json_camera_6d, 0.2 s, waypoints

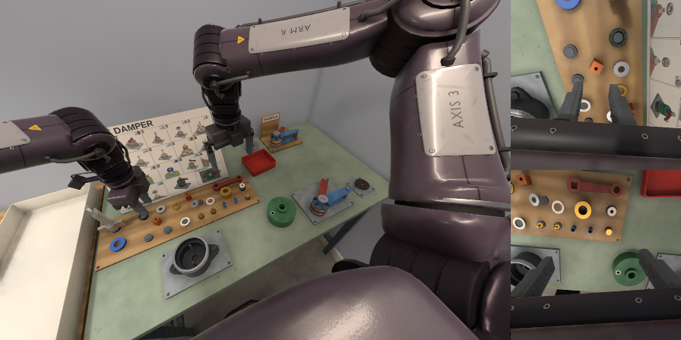R -69 -35 516, 0 69 72, 80 -43 41, 110. L -338 110 523, 0 69 72, -20 -71 68, 33. Base. Camera 568, 0 -69 -73
{"right": {"position": [-0.069, -0.035, 0.516], "rotation": [-0.596, -0.580, 0.555, 0.803, -0.432, 0.411], "gripper": 0.110}, "left": {"position": [-0.338, 0.110, 0.523], "rotation": [-0.980, 0.144, -0.134, -0.197, -0.709, 0.678], "gripper": 0.033}, "base": [0.000, 0.000, 0.000]}

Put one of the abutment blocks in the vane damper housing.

{"right": {"position": [-0.068, -0.035, 0.516], "rotation": [-0.596, -0.579, 0.556, 0.803, -0.432, 0.411], "gripper": 0.110}, "left": {"position": [-0.347, 0.128, 0.542], "rotation": [-0.995, -0.070, 0.070, 0.099, -0.724, 0.683], "gripper": 0.033}, "base": [0.000, 0.000, 0.000]}
